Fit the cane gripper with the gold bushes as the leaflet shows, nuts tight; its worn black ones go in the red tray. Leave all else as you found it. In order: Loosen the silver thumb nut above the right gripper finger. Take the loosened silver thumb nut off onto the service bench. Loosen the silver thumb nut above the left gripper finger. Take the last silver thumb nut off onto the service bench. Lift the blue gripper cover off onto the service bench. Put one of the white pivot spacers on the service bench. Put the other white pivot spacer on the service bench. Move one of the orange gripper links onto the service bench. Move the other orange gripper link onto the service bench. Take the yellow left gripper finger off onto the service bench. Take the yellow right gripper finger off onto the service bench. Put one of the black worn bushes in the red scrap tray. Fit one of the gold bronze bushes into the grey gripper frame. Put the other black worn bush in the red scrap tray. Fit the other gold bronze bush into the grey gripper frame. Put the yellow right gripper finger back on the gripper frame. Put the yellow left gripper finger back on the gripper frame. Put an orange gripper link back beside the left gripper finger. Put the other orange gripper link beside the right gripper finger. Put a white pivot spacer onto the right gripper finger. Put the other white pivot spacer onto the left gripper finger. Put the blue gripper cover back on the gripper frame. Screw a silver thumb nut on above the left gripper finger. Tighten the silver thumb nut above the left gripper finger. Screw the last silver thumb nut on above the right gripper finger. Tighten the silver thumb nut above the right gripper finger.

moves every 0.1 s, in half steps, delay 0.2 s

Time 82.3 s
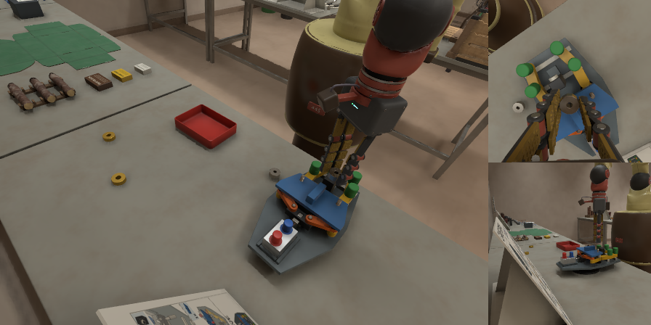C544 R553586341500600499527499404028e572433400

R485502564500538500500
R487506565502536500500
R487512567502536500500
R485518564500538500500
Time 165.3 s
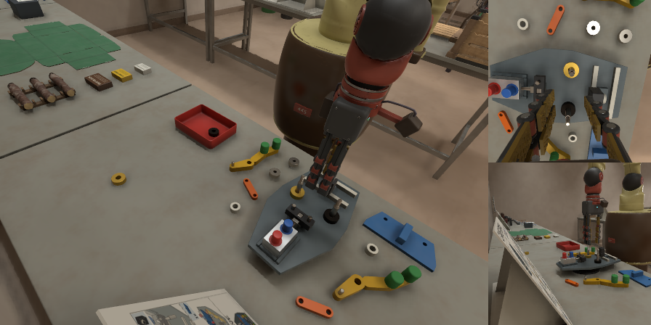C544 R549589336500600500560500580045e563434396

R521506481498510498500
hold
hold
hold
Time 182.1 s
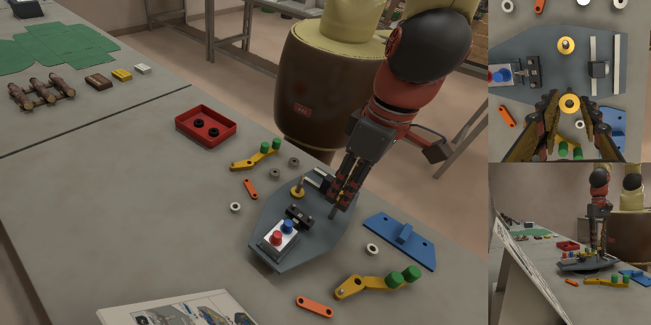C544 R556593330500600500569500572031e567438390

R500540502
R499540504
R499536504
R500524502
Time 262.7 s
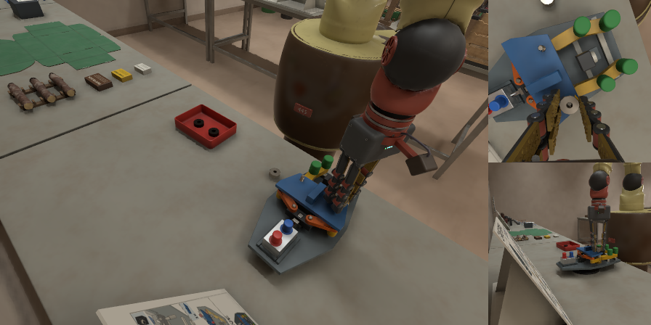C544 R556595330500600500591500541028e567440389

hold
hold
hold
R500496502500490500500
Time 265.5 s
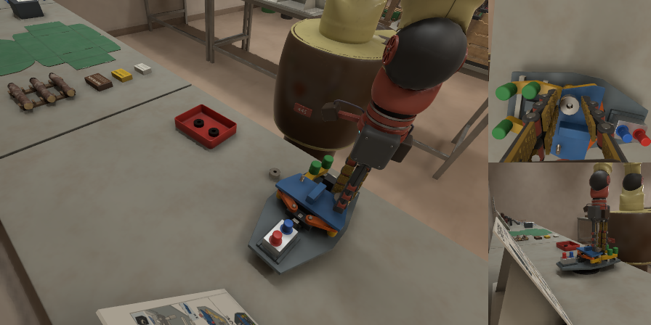C544 R557594329500600500463500407036e567440389

R499496504498390500500
R499498506500388500500
R499496504500388500500
R500496502500396500500
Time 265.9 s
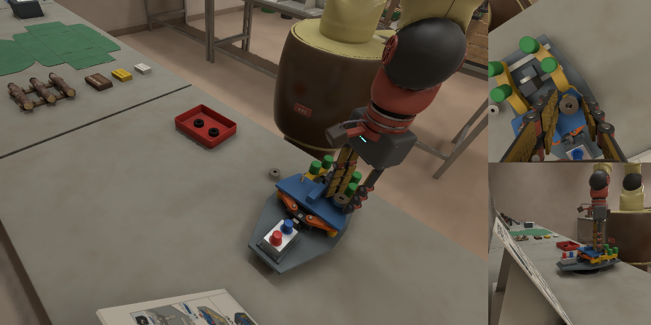C544 R556594329500600500545500410036e567440389

R500496502498436500500
R499496504500478500500
R499496504
R500496502500500500481
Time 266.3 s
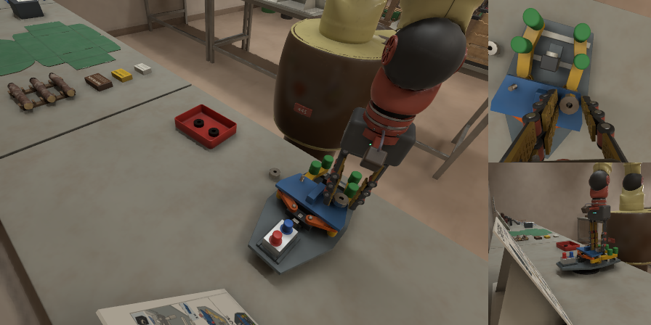C544 R556594330500600500592500460036e567440389

hold
hold
hold
hold
hold
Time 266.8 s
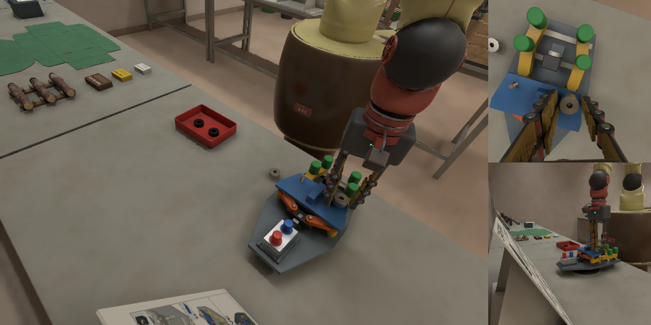C544 R556594330500600500592500461036e567440389

hold
hold
hold
hold
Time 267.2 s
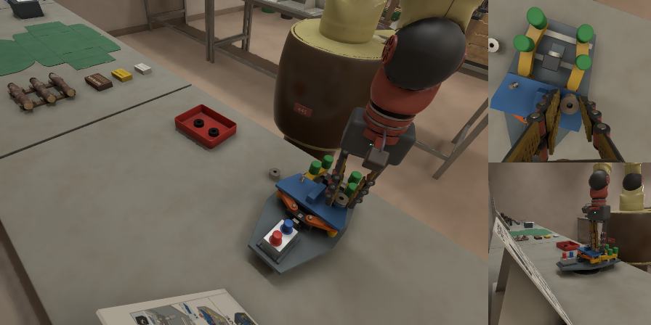C544 R556594330500600500592500461029e567440389

hold
hold
R500498502498546500500
R500498502500592500500
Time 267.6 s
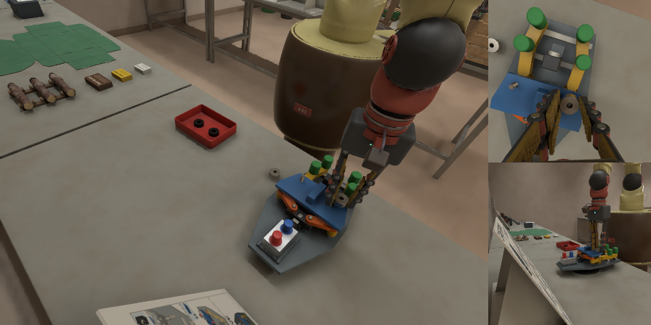C544 R556594330500600500592500461028e567440389

R500498502500610500500
R500498502500612500500
R498498502500612500500
R498498502500612500500
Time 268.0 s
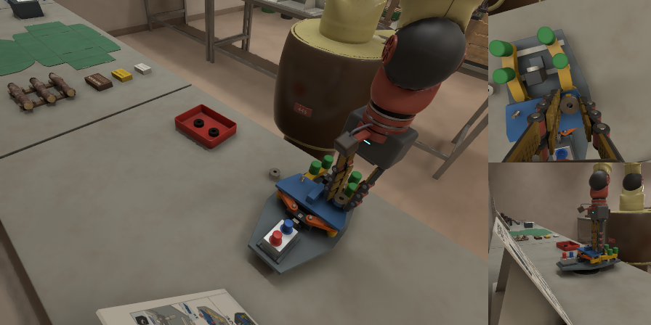C544 R556594330500600500550500413028e567440389

R498498502500612500500
R498498502500610500500
R500498502500610500500
R499498504500612500500
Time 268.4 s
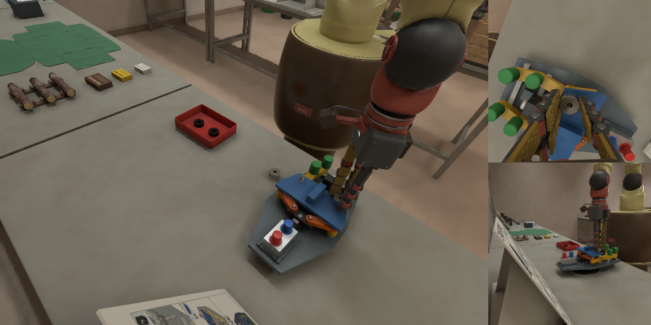C544 R556594329500600500469500405028e567440389

R499498504500612500500
R499498504500612498500
R499498504500612498500
R499498504500612500500
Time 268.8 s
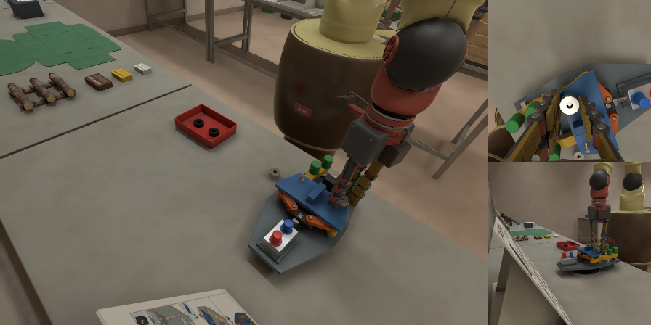C544 R556594329500600500409500459028e567440389

R499498504500610500500
R499498504500610498500
R501498504500612498500
R501498504500612498500
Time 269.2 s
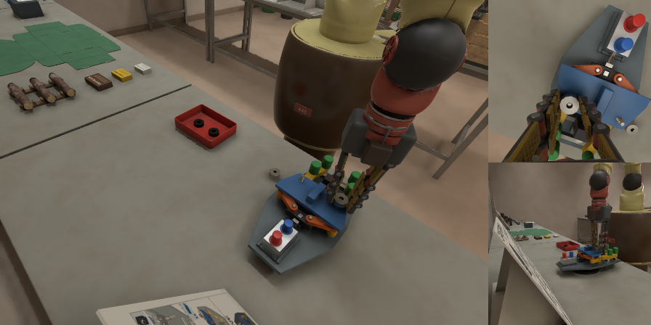C544 R556594329500600500409500541028e567440389

R502498502500612500500
R502498502500612500500
R502498502500612500500
R502498502500612498500
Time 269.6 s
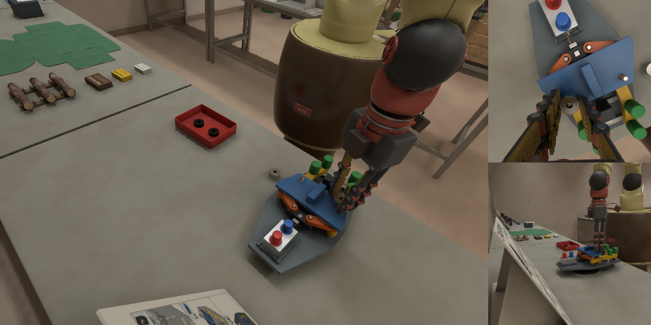C544 R556595329500600500469500595028e567440389

R502498502500612498500
R502498502500610500500
R502498502500610500500
R502498500500612500500
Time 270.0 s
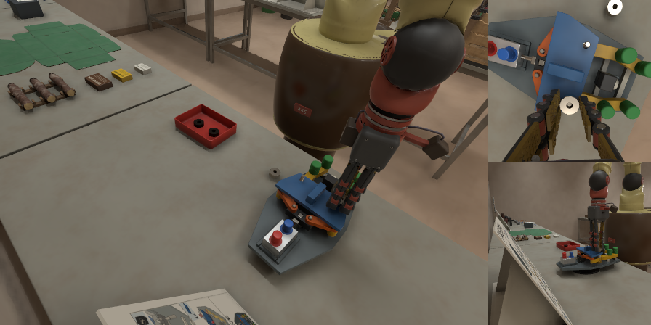C544 R556595330500600500550500586028e567440389

R500498500500612500500
R500498500498604500514
R500498500498566500507
hold
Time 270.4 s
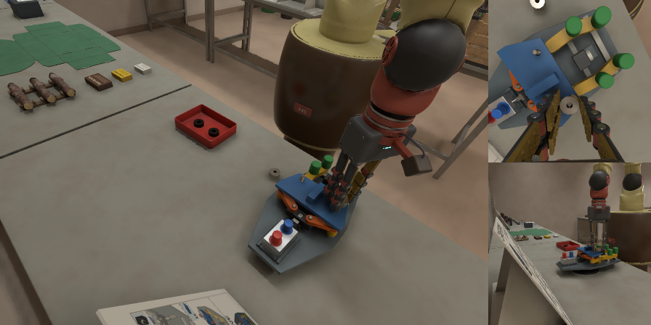C544 R556595330500600501598500521028e567440389

hold
hold
R499496504500500500500
R499496504500492500500
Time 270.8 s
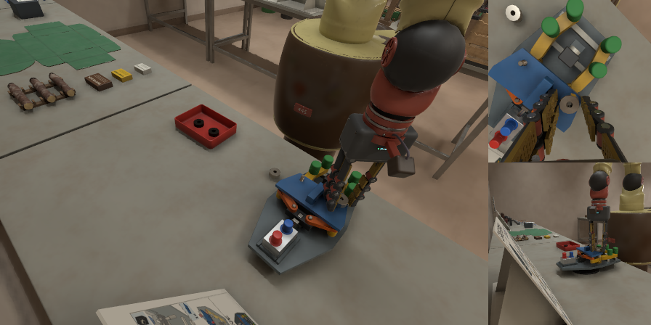C544 R556595329500600500600500502035e567440389

R500496502500454500500
R502496502500412500500
R502496502500392500500
R502496502498388500500
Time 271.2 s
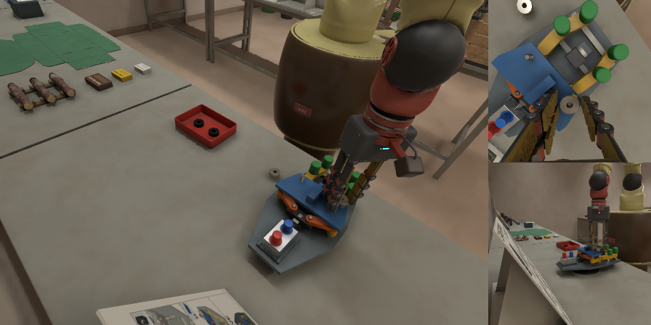C544 R556595329500600500597500525035e567440389

R500496502498388500500
R500496502500390500500
R500496502500390500500
R500496502500388500500
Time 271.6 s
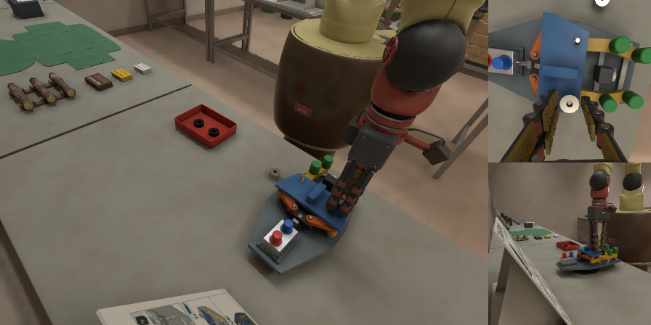C544 R557595329500600500546500589035e567440389

R499498504500388500500
R499498504500390500500
R500496502500390500500
R500496502500388500500
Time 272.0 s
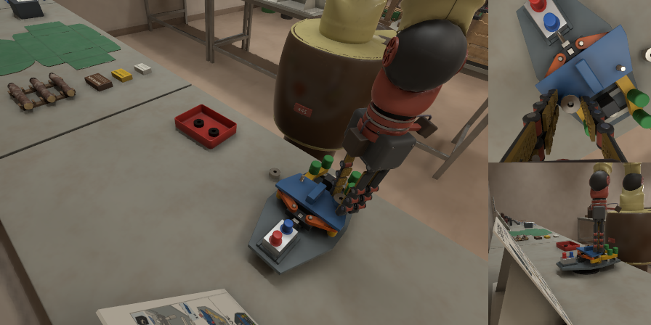C544 R557595329500600500465500594035e567440389

R500496502500388500500
R499496504498388500500
R500496502498390500500
R499498504500390500500
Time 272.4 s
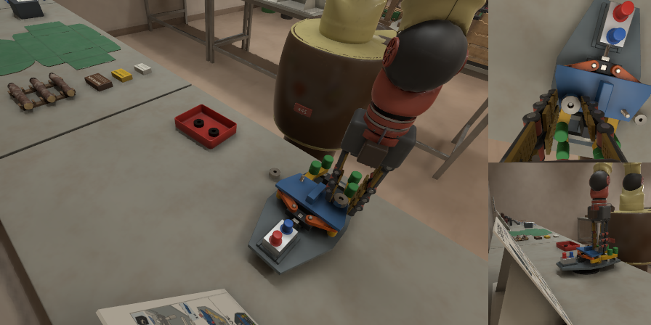C544 R557595329500600500407500536035e567440389

R500498502500388500500
R500496502500388500500
R500496502498388502500
R500496502498388502500
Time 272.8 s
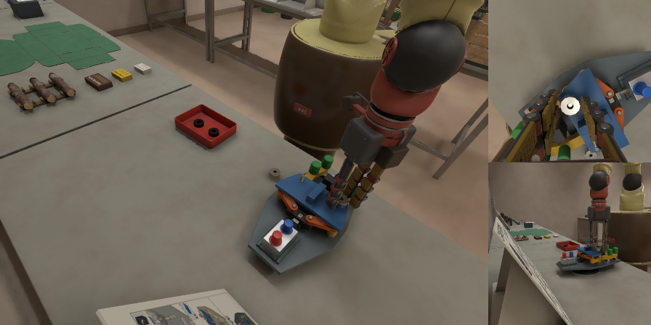C544 R557595329501600500411501455035e567440389

R499496504500390500500
R499496504500390500500
R500498502500388500500
R500496502500388500500
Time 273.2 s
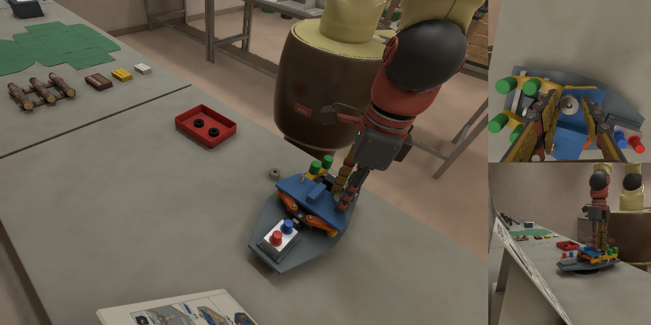C544 R556595329500600500473500404035e567440389

R500496502498390500500
R499496504498390500500
R499496506500388500500
R499496504500396500500
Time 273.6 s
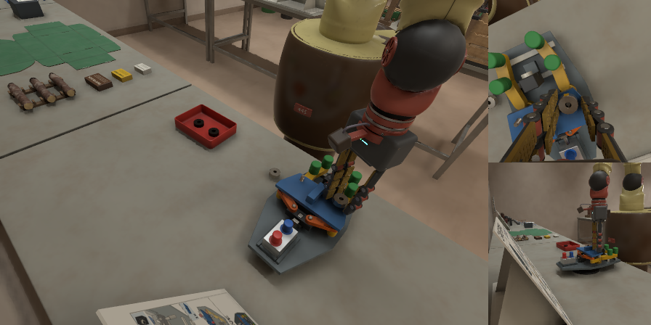C544 R556595329500600500554500416035e567440389

R500496502500436500500
R500498502500476500500
hold
R499496504498502500482
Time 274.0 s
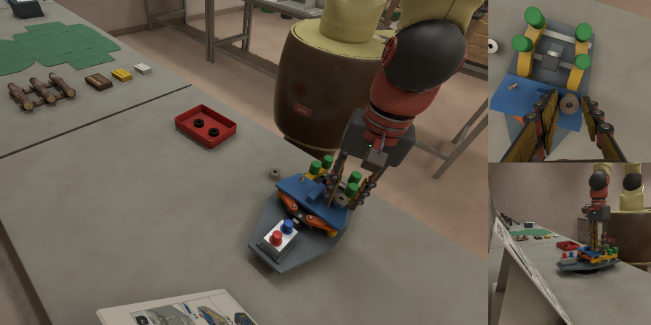C544 R556595329500600501592500461035e567440389

hold
hold
hold
hold
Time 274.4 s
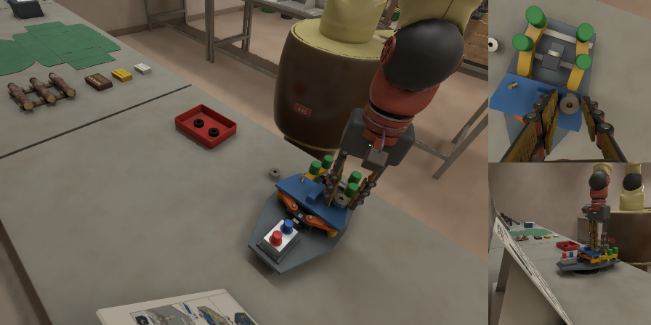C544 R556595330500600500592500461035e567440389

hold
hold
hold
hold
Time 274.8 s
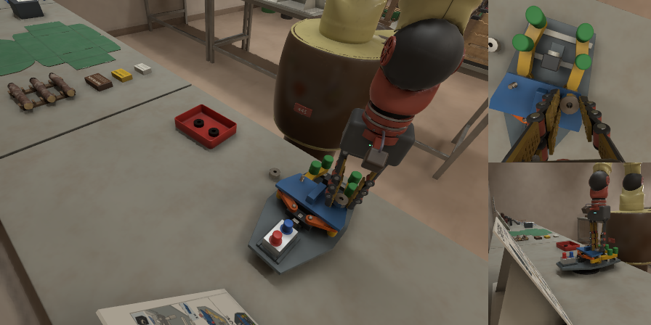C544 R556595330500600500592500461029e567440389

hold
hold
hold
R500496502500546500500
R500496502500592500500
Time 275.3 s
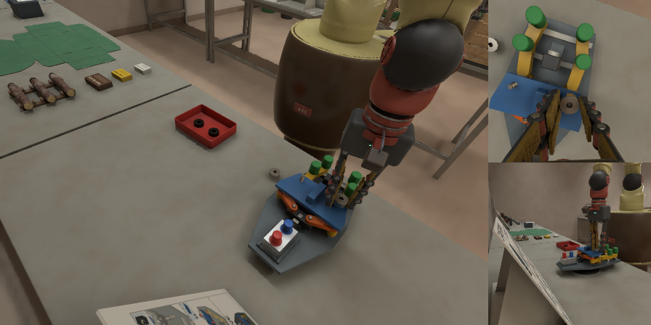C544 R556595330500600500592500461028e567440389

R500496502500610500500
R500496502500612500500
R500498502500612500500
R500498502500610500500
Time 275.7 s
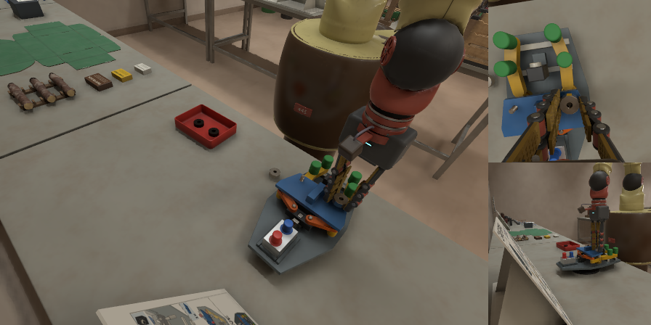C544 R556595330500600500559500419028e567440389

R500498502500610498500
R500498502500612498500
R500498502500612500500
R500498502500612500500
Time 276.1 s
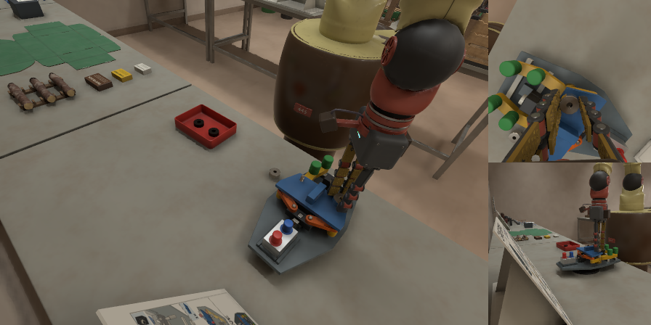C544 R556595329500600500479500402028e567440389

R500498502500612498500
R500498502500612498500
R500498502500612498500
R500498502500610498500
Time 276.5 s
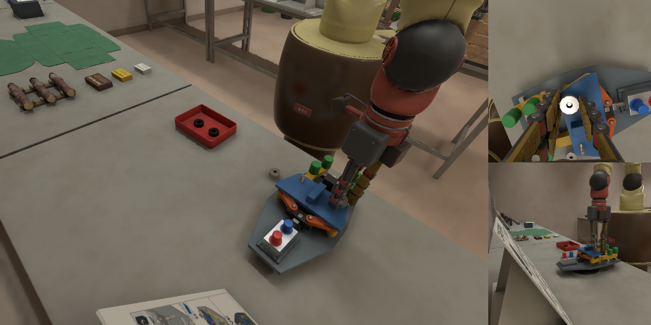C544 R556595329500600500413500450028e567440389

R500498502500610498500
R500498502500612498500
R500498502498612500500
R500498502498612500500
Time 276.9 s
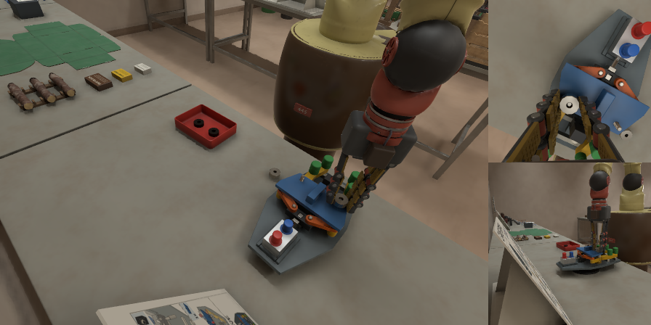C544 R556595330500600500405500531028e567440389

R500498500498612500500
R500498500500612500500
R500498500498612500500
R500498500498610500500
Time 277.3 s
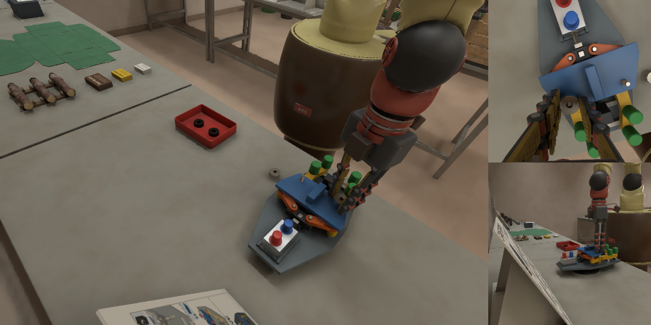C544 R556595330500600500460500592028e567440389

R500498500500610500500
R500498500500612500500
R500498500498612500500
R500498500498612500500
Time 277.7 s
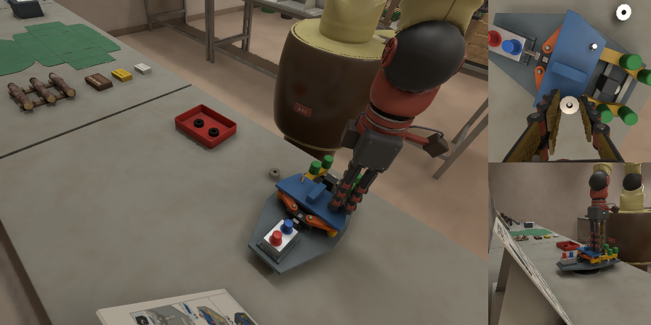C544 R556595330500600501541499591028e567440389

R500498500500612500500
R500498500500604500514
R500498502500564500507
R500498502498522500500
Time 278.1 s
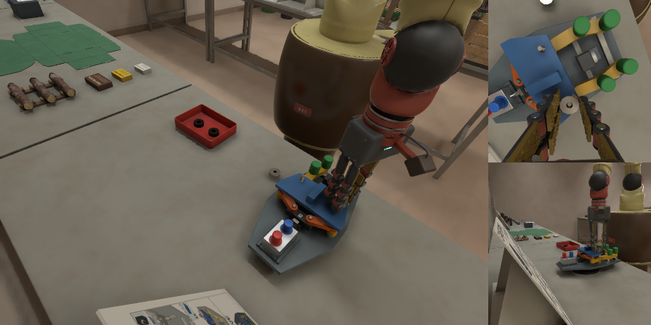C544 R556595330500600500595500530028e567440389

hold
R499496504
hold
R499496504500492500500
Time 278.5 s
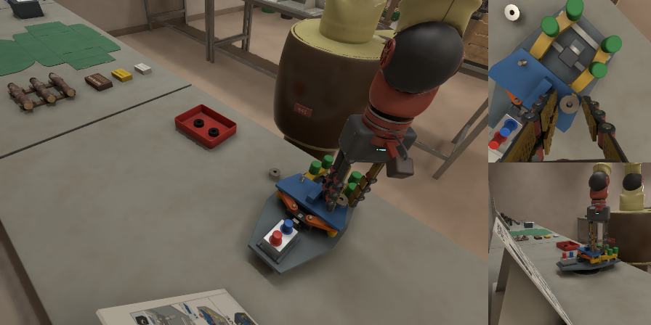C544 R556595329500600500600500502038e567440389

R500496502500454500500
R502496500500412500500
R502496502500392500500
R502496502500388500500
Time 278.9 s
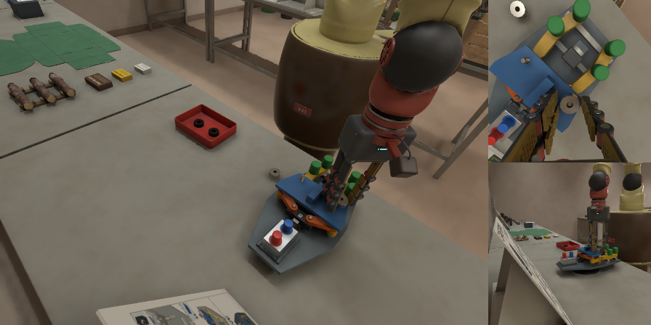C544 R556595329500600500599500516035e567440389

R500496502498388500500
R500496502498390500500
R499498504500390500500
R499498504500388500500
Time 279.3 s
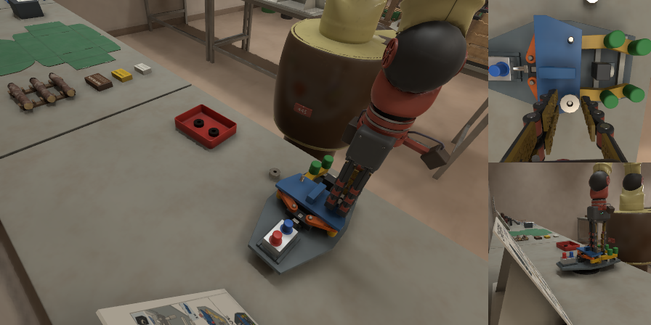C544 R557595329500600500555500584035e567440389

R500496502500388500500
R500496502500390500500
R500496502498390500500
R500496502498388500500
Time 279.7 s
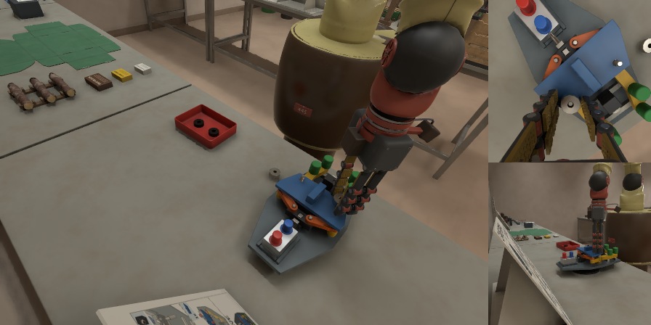C544 R556595329500600500475500597035e567440389

R499496504500388500500
R499498504500388502500
R500498502498388500500
R500496502500390500500
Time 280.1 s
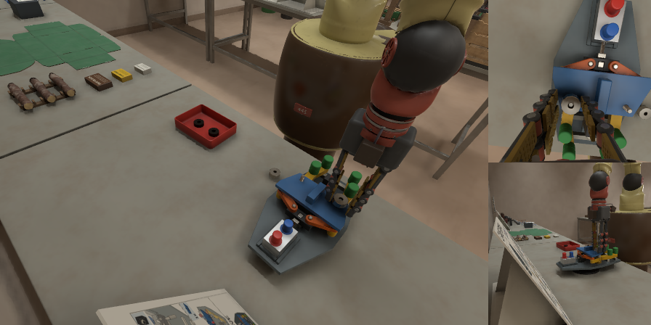C544 R556595329500600500411500546035e567440389

R500496502500390500500
R500496502500388500500
R500496502498388500500
R500496502498390500500
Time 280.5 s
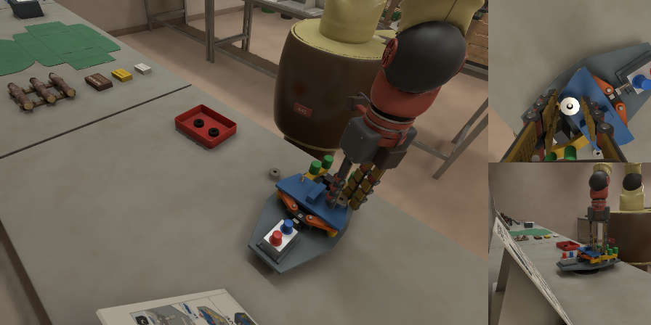C544 R556595329500600500406500465035e567440389

R499496504500390502500
R499496504500388502500
R502498502500388500500
R500498502500388500500
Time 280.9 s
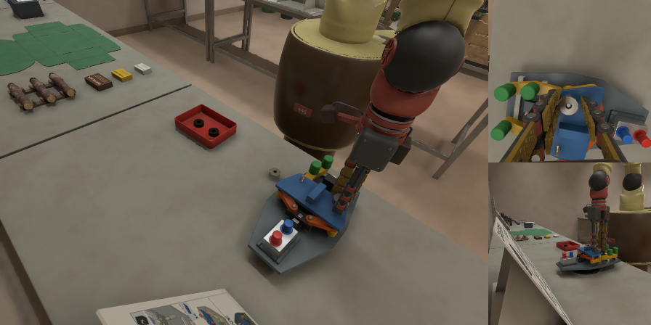C544 R556595329500600500463500407035e567440389

R500496502498390500500
R499496504498390500500
R499496506500388500500
R497496504500396500500
